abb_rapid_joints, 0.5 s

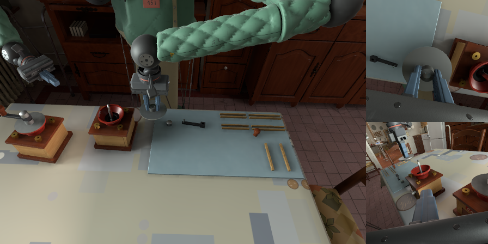R joints 52 124 -104 142 35 34 19, 332 -452 184, 72 66 -22, 67 -74 0, 0. L joints 99 17 -103 120 92 -76 -96, 538 -122 183, 0 0 -100, -30 -95 0, 23. Torso joints 645. Base. Camera 1078 -175 716, -63 19 -75, 26 97 3
T_ROB_R: MoveAbsJ [51.6,123.6,-104.1,142.0,35.2,33.8,19.2], vmax, fine, tool0;
T_ROB_R: g_MoveTo 0.0;
T_ROB_L: MoveAbsJ [99.2,17.0,-103.4,119.9,91.9,-76.2,-95.8], vmax, fine, tool0;
T_ROB_L: g_MoveTo 23.3;
Set_torso [645.2];
Set_base [0.0,0.0,0.0];

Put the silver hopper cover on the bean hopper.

T_ROB_R: MoveAbsJ [51.7,123.6,-104.1,142.2,35.2,33.7,19.1], vmax, fine, tool0;
T_ROB_R: g_MoveTo 0.1;
T_ROB_L: MoveAbsJ [101.2,5.3,-98.7,113.6,97.0,-78.3,-91.6], vmax, fine, tool0;
T_ROB_L: g_MoveTo 13.2;
